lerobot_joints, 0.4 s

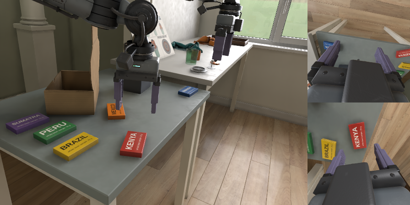R joints -24 21 -43 109 12 -77 -80, 170 -101 121, 0 0 -100, 90 43 0, 78. L joints -26 0 0 122 -4 -96 3, 279 240 222, 0 0 -100, 0 -100 0, 94. Torso joints 629. Base. Camera 453 -542 357, -43 81 -39, 87 50 8
{"right_j1.pos": -24.2, "right_j2.pos": 20.8, "right_j3.pos": -43.3, "right_j4.pos": 109.2, "right_j5.pos": 11.5, "right_j6.pos": -77.5, "right_j7.pos": -79.6, "right_grip.pos": 83, "left_j1.pos": -26.5, "left_j2.pos": -0.3, "left_j3.pos": -0.1, "left_j4.pos": 122.3, "left_j5.pos": -3.5, "left_j6.pos": -95.8, "left_j7.pos": 3.4, "left_grip.pos": 100, "t1.pos": 629.4, "forward.pos": 0.0, "left.pos": 0.0, "turn_left.pos": 0.0}

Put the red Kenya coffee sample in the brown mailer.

{"right_j1.pos": -24.1, "right_j2.pos": 17.0, "right_j3.pos": -40.7, "right_j4.pos": 99.9, "right_j5.pos": 10.6, "right_j6.pos": -70.5, "right_j7.pos": -80.7, "right_grip.pos": 83, "left_j1.pos": -26.4, "left_j2.pos": -0.4, "left_j3.pos": -0.1, "left_j4.pos": 122.3, "left_j5.pos": -3.5, "left_j6.pos": -95.8, "left_j7.pos": 3.4, "left_grip.pos": 100, "t1.pos": 629.4, "forward.pos": 0.0, "left.pos": 0.1, "turn_left.pos": 0.0}
